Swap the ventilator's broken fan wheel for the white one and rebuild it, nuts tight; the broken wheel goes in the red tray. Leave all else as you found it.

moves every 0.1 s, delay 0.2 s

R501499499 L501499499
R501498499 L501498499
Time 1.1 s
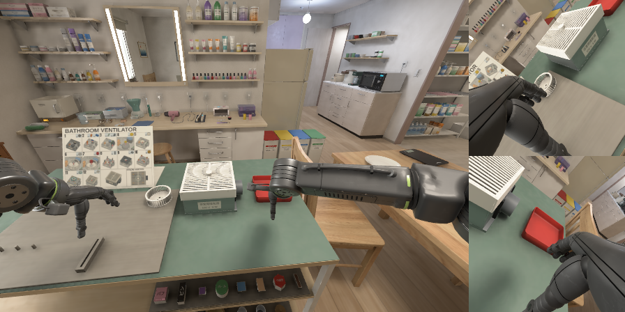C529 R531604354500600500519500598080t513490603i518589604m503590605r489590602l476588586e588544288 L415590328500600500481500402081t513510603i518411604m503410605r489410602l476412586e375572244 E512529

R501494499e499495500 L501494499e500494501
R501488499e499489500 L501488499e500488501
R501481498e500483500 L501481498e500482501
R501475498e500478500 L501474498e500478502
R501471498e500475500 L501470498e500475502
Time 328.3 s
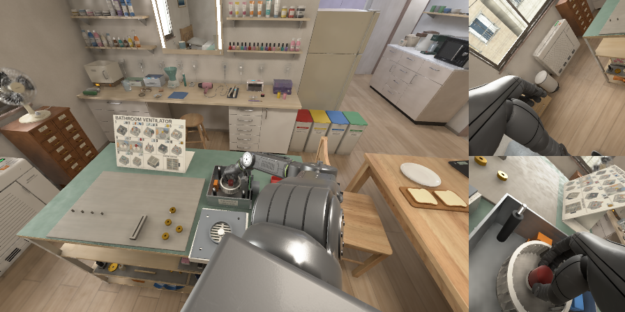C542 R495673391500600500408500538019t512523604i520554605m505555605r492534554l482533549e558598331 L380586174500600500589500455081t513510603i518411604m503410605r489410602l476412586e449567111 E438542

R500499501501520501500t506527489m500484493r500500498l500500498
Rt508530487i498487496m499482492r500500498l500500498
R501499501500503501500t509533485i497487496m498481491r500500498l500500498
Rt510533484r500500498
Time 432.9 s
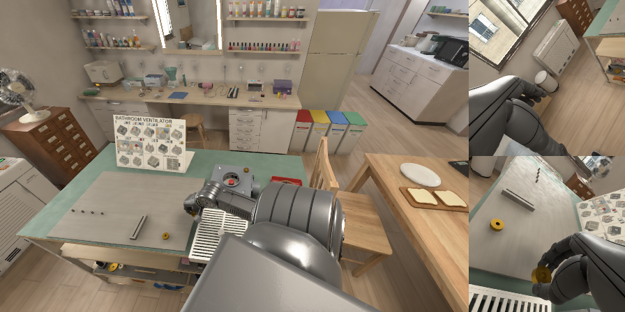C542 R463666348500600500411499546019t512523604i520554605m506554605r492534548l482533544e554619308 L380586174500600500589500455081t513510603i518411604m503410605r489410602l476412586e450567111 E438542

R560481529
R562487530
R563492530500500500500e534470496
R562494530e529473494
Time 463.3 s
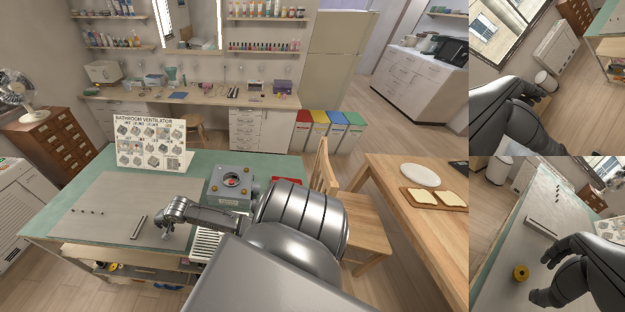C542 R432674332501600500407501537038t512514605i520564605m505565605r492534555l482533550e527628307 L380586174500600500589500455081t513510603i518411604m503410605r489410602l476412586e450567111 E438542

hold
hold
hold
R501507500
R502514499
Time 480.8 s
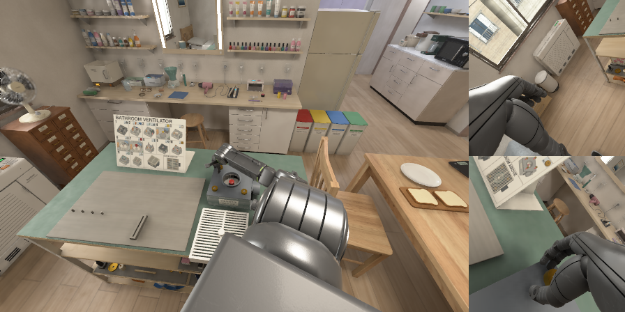C542 R479665405500600500461500592034t514517604i520562605m506566606r492534555l482533550e541608331 L380586174500600500589500455081t513510603i518411604m503410605r489410602l476412586e450567111 E438542

R519501512m499492498
R508500514i498494500m499493499
R494500508i498493499m500498500
R484499501m500501500
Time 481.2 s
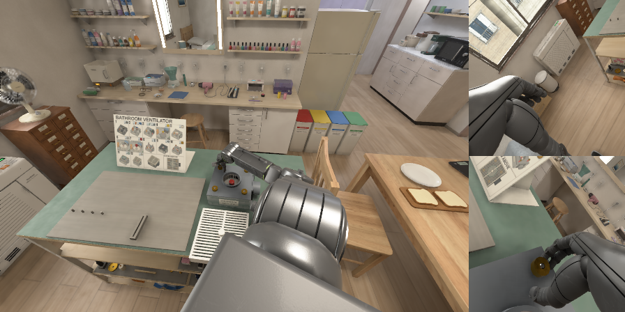C542 R485665408500600500461500592036t513517604i521568606m505563605r492534555l482533550e544606332 L381586174500600500589500454081t513510603i518411604m503410605r489410602l476412586e450567111 E438542

R485499497i500499500m500502500
R491499497i501501500
hold
Ri500501500
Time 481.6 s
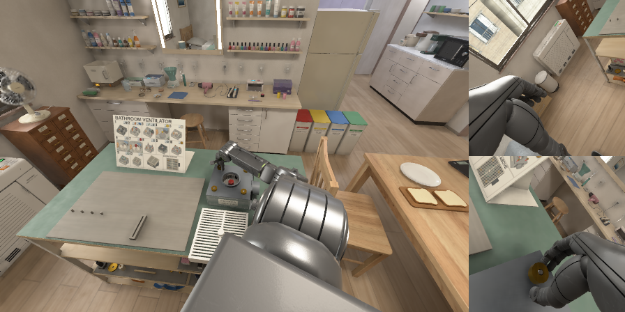C542 R481665410500600500461500592032t513517604i519561605m505562605r492534555l482533550e539606333 L380586174500600500589500455081t513510603i518411604m503410605r489410602l476412586e450567111 E438542

hold
hold
hold
R501500506
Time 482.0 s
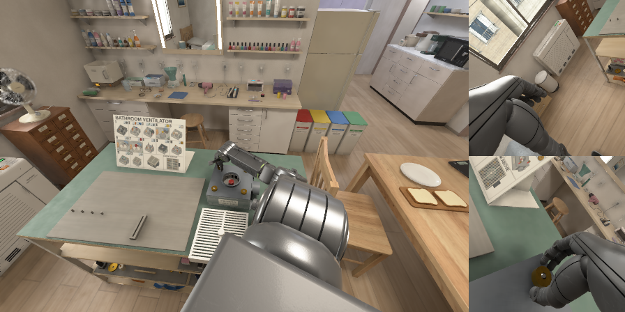C542 R481665409500600500461500592033t513517604i520562605m505562605r492534555l482533550e539607333 L380586174500600500589500455081t513510603i518411604m503410605r489410602l476412586e450567111 E438542

R501500512
R492499509
R484499501
R485499490
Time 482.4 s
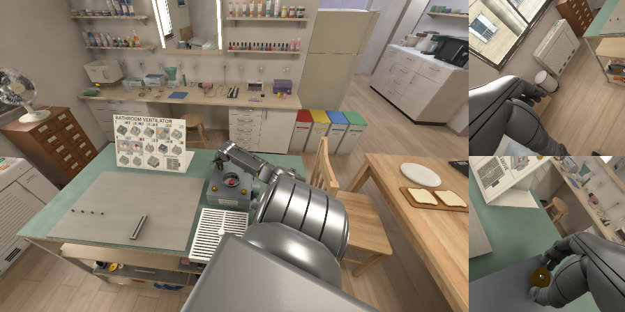C542 R481665411500600500461500592033t513516604i520562605m505562605r492534555l482533550e538606334 L380586174500600500589500455081t513510603i518411604m503410605r489410602l476412586e450567111 E438542

R491500483t502507500
R500500480t502507500
R507499480t500502500
R515499489
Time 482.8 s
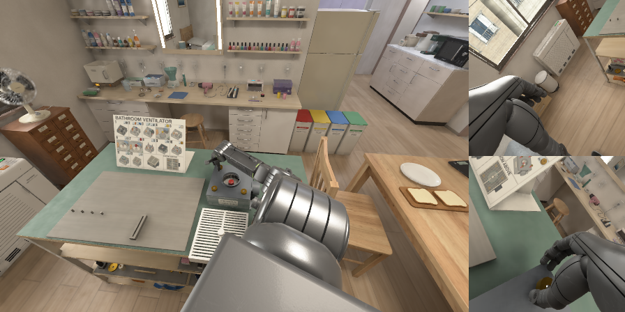C542 R477665409500600500461500592033t512516604i520562605m505562605r492534555l482533550e537608333 L380586174500600500589500455081t513510603i518411604m503410605r489410602l476412586e450567111 E438542

R520499499t500499500
R524500506
R526500509m499493499
R519501512m499491499
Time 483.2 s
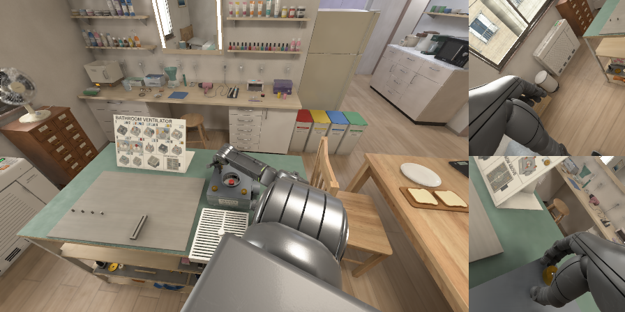C542 R480665406500600500461500592035t513517604i520562605m506568606r492534555l482533550e541608332 L380586174500600500589500455081t513510603i518411604m503410605r489410602l476412586e450567111 E438542

R509500515i499494500m500493499
R498500518i499492500m500499500
R490499518m500501500
R485499510i500499500m500502500
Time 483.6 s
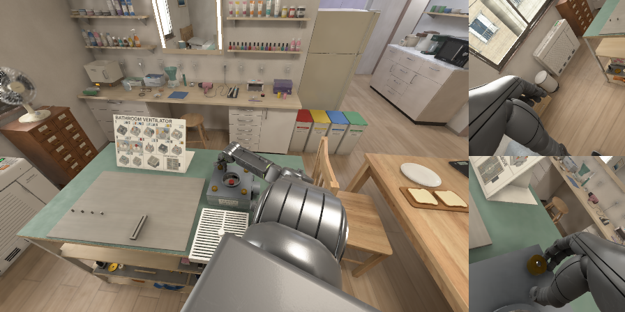C542 R485665409500600500461500592033t513517604i520565605m505560605r492534555l482533550e543606332 L381586174500600500589500454081t513510603i518411604m503410605r489410602l476412586e450567111 E438542

R483499500i500501500
R481499494i500502500
R480499491
R485499487t507505500
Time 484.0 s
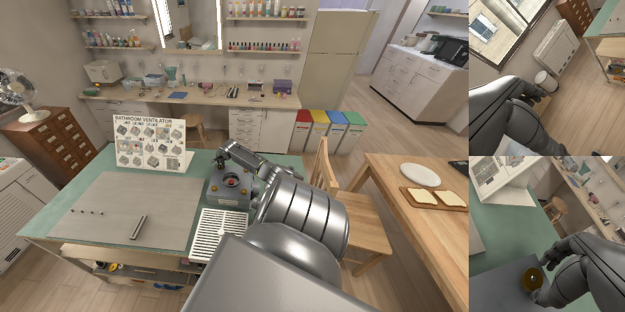C542 R482665413500600499461501592034t509514604i520561605m505562605r492534555l482533550e537606335 L380586174500600500589500455081t513510603i518411604m503410605r489410602l476412586e450567111 E438542

R492499483t508508500
R501500480t506508500
R507500480t501502500
R515499488t499499500
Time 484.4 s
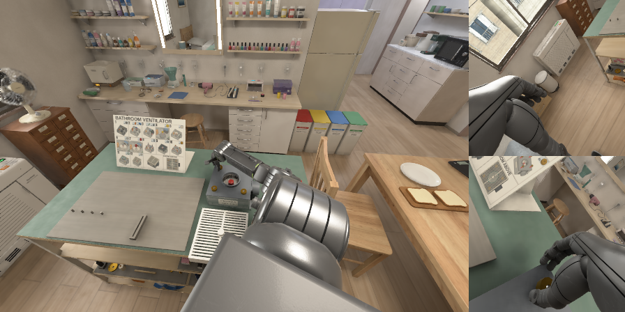C542 R477665409500600500461500592033t514517604i520562605m505562605r492534555l482533550e537608333 L380586174500600500589500455081t513510603i518411604m503410605r489410602l476412586e450567111 E438542

R520499499t498498500
R525500506
R526500509m499494499
R519500512m499492499
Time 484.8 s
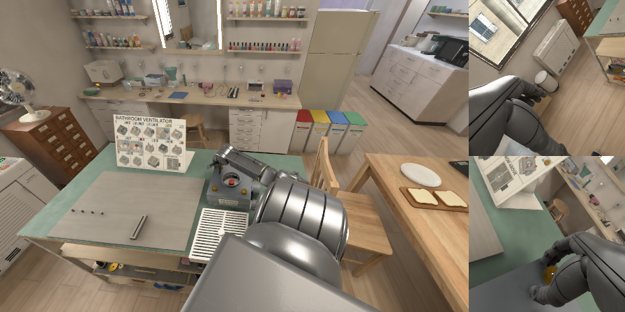C542 R480665406500600500461500592036t513517604i520562605m507568606r492534555l482533550e542607332 L380586174500600500589500455081t513510603i518411604m503410605r489410602l476412586e450567111 E438542

R508500515i498494499m499493499
R498500518i498492499m500498500
R490499517m500501500
R485499510i500499500
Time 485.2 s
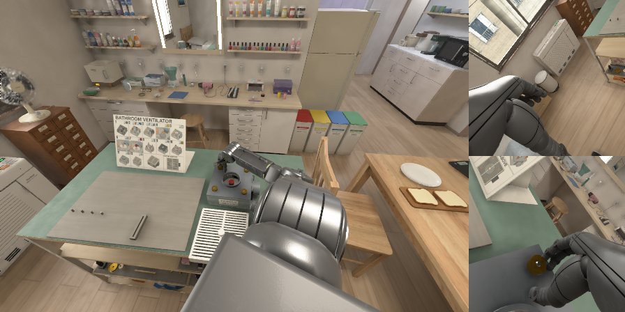C542 R485665410500600500461500592033t513516604i520563605m505560605r492534555l482533550e541606333 L380586174500600500589500455081t513510603i518411604m503410605r489410602l476412586e450567111 E438542

R483499500i500501500
R481499494
R480499491
R485499487t506506500
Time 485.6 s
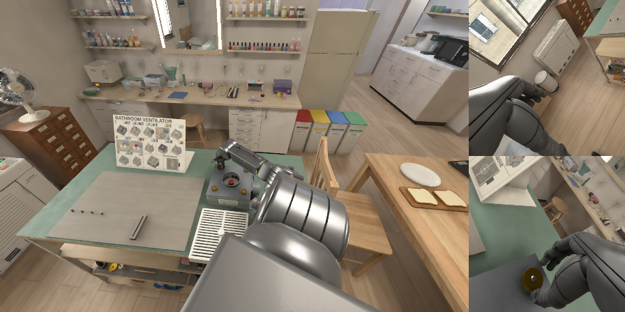C542 R481665413501600499461501592036t508513604i519561605m505562605r492534555l482533550e536606335 L380586174500600500589500455081t513510603i518411604m503410605r489410602l476412586e450567111 E438542

R492499483t507508500
R501500480t505508499e518502493
R508500480t501502500
R515499489t499499500
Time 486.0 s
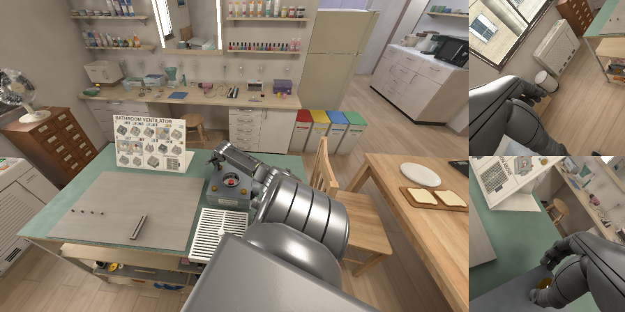C542 R476665410500600500461500592033t513516605i519562605m505562605r492534555l482533550e535607334 L380586174500600500589500455081t513510603i518411604m503410605r489410602l476412586e450567111 E438542

R520499499t498498500
R524500506
R526500509t499499500m499494499
R519500512i500499500m498491499
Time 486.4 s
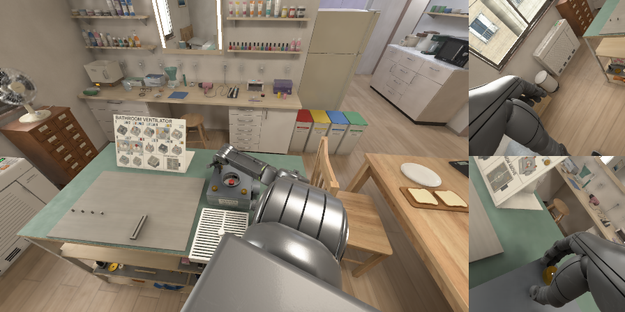C542 R480665406500600500461500592035t513517604i519562605m507568606r492534555l482533550e543606332 L380586174500600500589500455081t513510603i518411604m503410605r489410602l476412586e450567111 E438542

R509500513
R494500508i499493500m500499500
R484500501
R484500497i500499500
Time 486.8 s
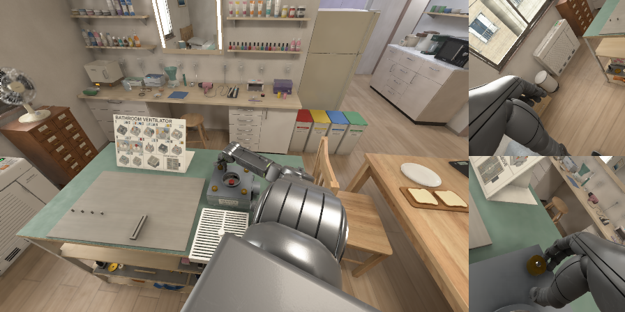C542 R485665409500600500461500592034t513516604i520565605m505561605r492534555l482533550e544605333 L381586174500600500589500454081t513510603i518411604m503410605r489410602l476412586e450567111 E438542

Ri500501500m500501500
hold
hold
hold
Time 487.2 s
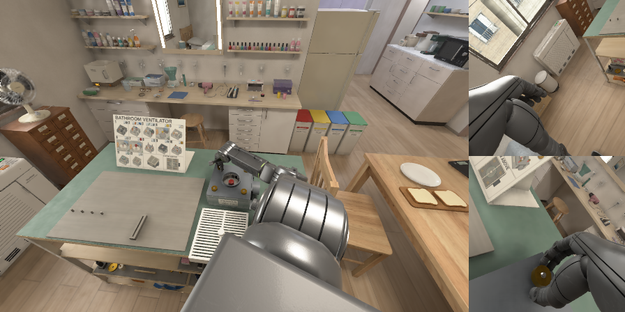C542 R481665409500600500461500592033t513516604i520562605m505562605r492534555l482533550e540606334 L380586174500600500589500455081t513510603i518411604m503410605r489410602l476412586e450567111 E438542

hold
hold
hold
R501499500
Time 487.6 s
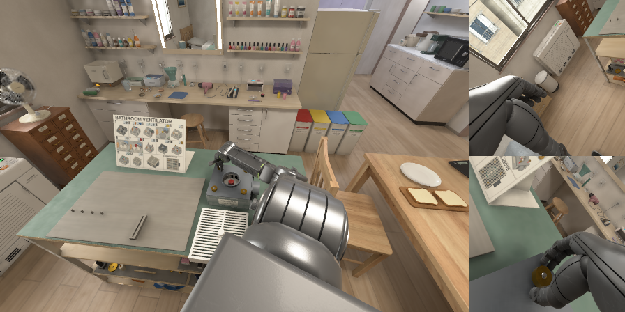C542 R481665409500600500461500592033t513516604i520562605m505562605r492534555l482533550e539606334 L380586174500600500589500455081t513510603i518411604m503410605r489410602l476412586e449567111 E438542

hold
hold
R502498507
R501498512501500500500
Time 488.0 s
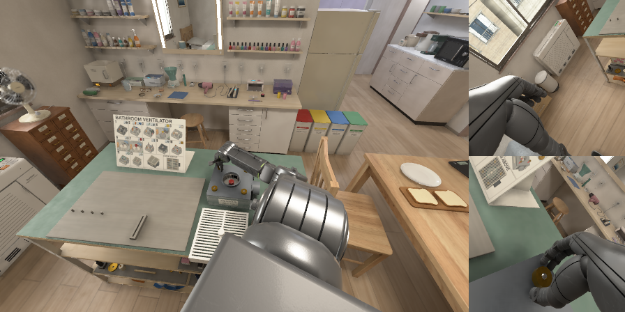C542 R481665409500600500461500592033t513516604i520562605m505562605r492534555l482533550e540606334 L380586174500600500589500455081t513510603i518411604m503410605r489410602l476412586e450567111 E438542

R492498509
R484499501
R485499491t500505500
R492500483t503508500
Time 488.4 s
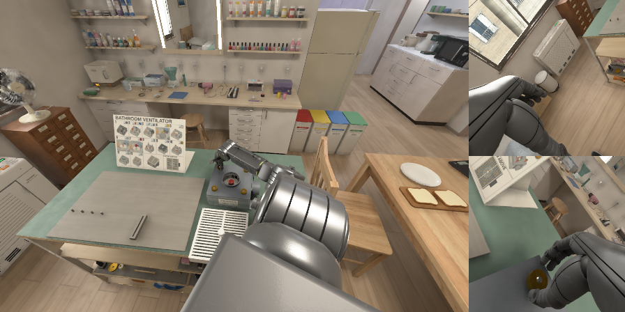C542 R480665412500600500461500592038t511511605i520562605m505562605r492534555l482533550e536606335 L380586174500600500589500455081t513510603i518411604m503410605r489410602l476412586e449567111 E438542

R500500479t503509500
R507500479t501503500
R514499489t500499500
R520499499
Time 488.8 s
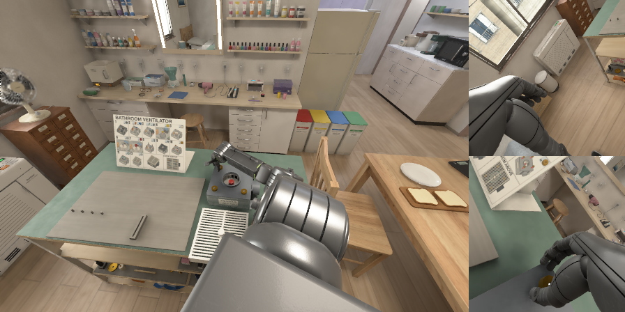C542 R477665407500600501461499592031t513518605i520562605m505562605r492534555l482533550e540607332 L380586174500600500589500455081t513510603i518411604m503410605r489410602l476412586e450567111 E438542

R524500506
R526500508m499494499
R519500512m499492499
R509500515i499494500m499493499
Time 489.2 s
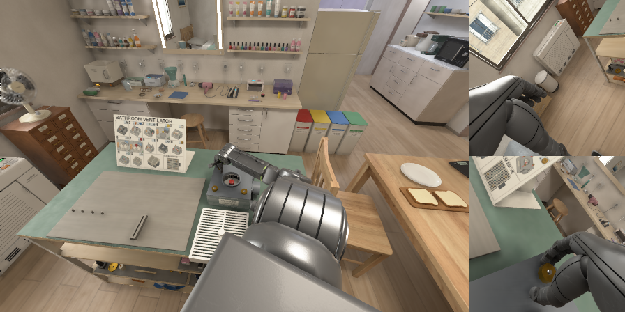C542 R483665407500600501461499592037t513517605i521566606m506567606r492534555l482533550e545606332 L381586174500600500589500455081t513510603i518411604m503410605r489410602l476412586e450567111 E438542

R498500518i498492499m500499500
R490500517m500501500
R485500510i500500499
R482499500i500501500
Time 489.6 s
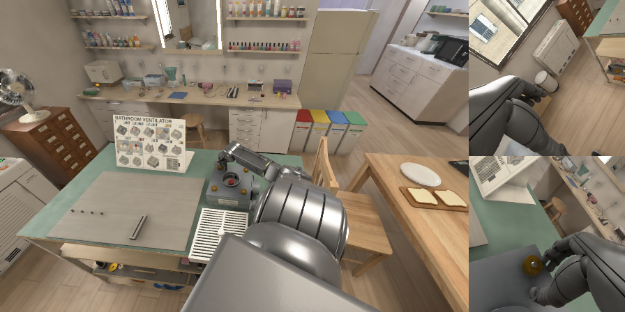C542 R485665411500600500461500592032t513516605i520562606m505560605r492534555l482533550e542605334 L380586174500600500589500455081t513510603i518411604m503410605r489410602l476412586e449567111 E438542

R481499494m500501500
R480499491
R485499487t507504500
R491498482t510507500
